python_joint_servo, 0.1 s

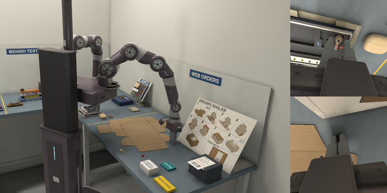R joints 66 51 47 64 -2 18 -35, 216 -551 20, -1 0 -100, -50 -87 1, 7. L joints -10 47 32 104 2 -4 -19, 354 135 53, 0 0 -100, -46 -89 0, 21. Torso joints 824. Base. Camera -1155 -1071 742, 85 45 -29, 48 -88 4
right.servo_j([1.160, 0.885, 0.824, 1.116, -0.026, 0.315, -0.610])
right.gripper.move(0.007)
left.servo_j([-0.179, 0.829, 0.558, 1.817, 0.027, -0.063, -0.331])
left.gripper.move(0.021)
torso.move(0.824)
base.move(0.000, 0.000, 0.000)

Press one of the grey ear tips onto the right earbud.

right.servo_j([1.151, 0.823, 0.845, 1.166, -0.026, 0.306, -0.601])
right.gripper.move(0.005)
left.servo_j([-0.123, 0.737, 0.582, 1.890, 0.039, -0.067, -0.215])
